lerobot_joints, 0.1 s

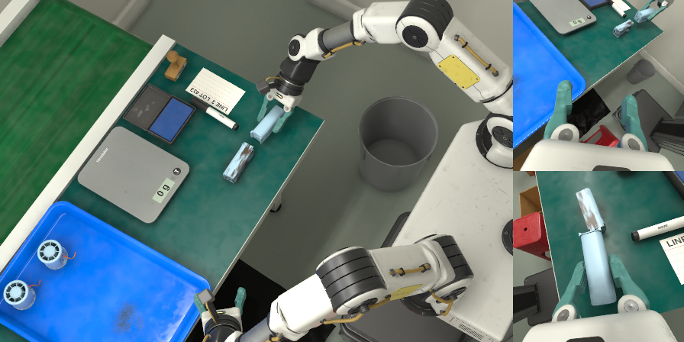R joints 7 54 14 86 49 45 62, 547 -13 47, 9 69 -72, 99 -13 0, 27. L joints 55 36 -1 102 -125 -71 -140, 402 410 134, 52 -60 -61, -77 -63 -4, 72. Torso joints 568. Camera 76 642 1642, 25 -31 -92, -85 -53 -5
{"right_j1.pos": 6.5, "right_j2.pos": 54.5, "right_j3.pos": 14.3, "right_j4.pos": 85.7, "right_j5.pos": 48.7, "right_j6.pos": 44.5, "right_j7.pos": 61.6, "right_grip.pos": 38, "left_j1.pos": 54.6, "left_j2.pos": 36.2, "left_j3.pos": -0.8, "left_j4.pos": 102.4, "left_j5.pos": -125.2, "left_j6.pos": -71.0, "left_j7.pos": -140.4, "left_grip.pos": 100, "t1.pos": 568.3}

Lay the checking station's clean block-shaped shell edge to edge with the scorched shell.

{"right_j1.pos": 2.2, "right_j2.pos": 53.1, "right_j3.pos": 15.9, "right_j4.pos": 87.1, "right_j5.pos": 48.8, "right_j6.pos": 42.6, "right_j7.pos": 63.7, "right_grip.pos": 25, "left_j1.pos": 54.6, "left_j2.pos": 36.2, "left_j3.pos": -0.8, "left_j4.pos": 102.4, "left_j5.pos": -125.1, "left_j6.pos": -70.9, "left_j7.pos": -140.4, "left_grip.pos": 100, "t1.pos": 568.4}
